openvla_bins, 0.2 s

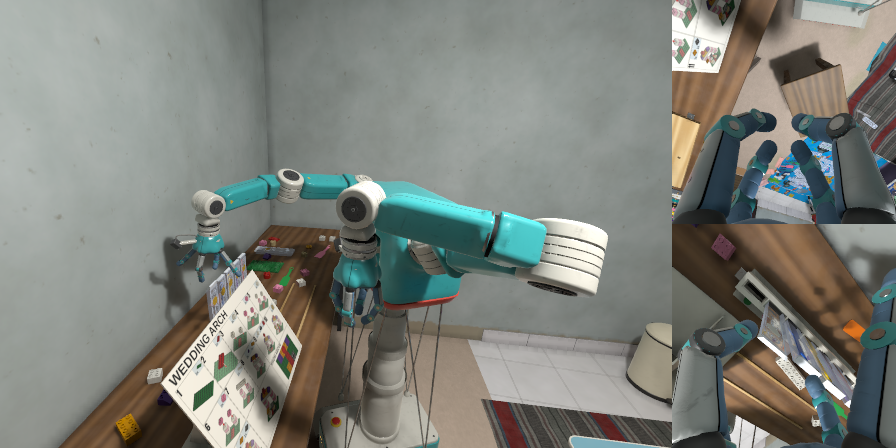R -384 143 938, -14 93 34, 12 -33 94, 63, tips 0 -39 125, 93 0 112, 0 38 125, -94 0 110. L 36 169 577, -3 94 33, 40 -29 87, 23, tips 0 18 123, 18 0 123, 0 -18 123, -18 0 123. Base. Camera 710, 3 -94 -33

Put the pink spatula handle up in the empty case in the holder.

128 128 128 128 128 128 250 128 112 126 128 128 128 128 143 126 128 128 128 128 128 128 128 128 128 47 128 128 128 128 128 128 128 128 128 128 128 128 128 128 128
